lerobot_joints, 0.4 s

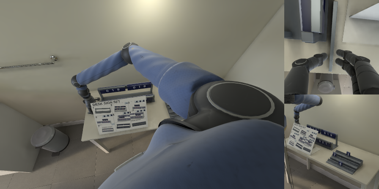R joints 75 20 -107 76 -64 -8 -3, 799 -61 50, -1 2 -100, -87 50 2, 24, tips 0 -24 177, 15 23 178, -15 23 178. Torso joints 886. Base. Head -41 52. Camera 116 -54 954, 46 -40 -79, -65 -76 0
{"j1.pos": 74.7, "j2.pos": 19.5, "j3.pos": -107.4, "j4.pos": 75.9, "j5.pos": -64.1, "j6.pos": -7.8, "j7.pos": -3.5, "grip.pos": 16, "thumb_x.pos": 0.0, "thumb_y.pos": -24.0, "thumb_z.pos": 176.9, "index_x.pos": 15.2, "index_y.pos": 23.0, "index_z.pos": 178.4, "middle_x.pos": -15.2, "middle_y.pos": 22.7, "middle_z.pos": 178.1, "t1.pos": 885.7, "forward.pos": 0.0, "left.pos": 0.0, "turn_left.pos": 0.0, "pan.pos": -40.9, "tilt.pos": 51.9}

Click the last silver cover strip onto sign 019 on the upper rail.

{"j1.pos": 74.1, "j2.pos": 19.9, "j3.pos": -107.6, "j4.pos": 75.9, "j5.pos": -63.5, "j6.pos": -8.1, "j7.pos": -3.8, "grip.pos": 16, "thumb_x.pos": 0.0, "thumb_y.pos": -24.2, "thumb_z.pos": 177.1, "index_x.pos": 15.2, "index_y.pos": 23.8, "index_z.pos": 178.7, "middle_x.pos": -15.2, "middle_y.pos": 22.5, "middle_z.pos": 178.2, "t1.pos": 885.7, "forward.pos": 0.0, "left.pos": 0.0, "turn_left.pos": 0.0, "pan.pos": -40.7, "tilt.pos": 51.9}
